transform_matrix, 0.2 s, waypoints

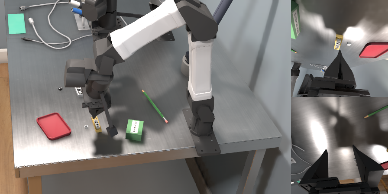R 269 1 102, -3 0 -100, -5 100 0, 75. L 375 255 33, 9 -51 -86, 99 13 3, 0. Camera 492 1324 939, -19 -77 -61, -98 17 9
right matrix: -0.998 -0.050 -0.028 0.269 -0.050 0.999 -0.003 0.001 0.028 -0.002 -1.000 0.102; gripper: 0.075
left matrix: -0.097 0.991 0.092 0.375 0.852 0.131 -0.506 0.255 -0.514 0.029 -0.858 0.033; gripper: 0.000

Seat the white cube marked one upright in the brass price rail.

right matrix: -0.998 -0.051 -0.028 0.268 -0.051 0.999 -0.003 0.002 0.028 -0.002 -1.000 0.102
left matrix: -0.105 0.991 0.084 0.371 0.852 0.133 -0.507 0.251 -0.513 0.019 -0.858 0.031
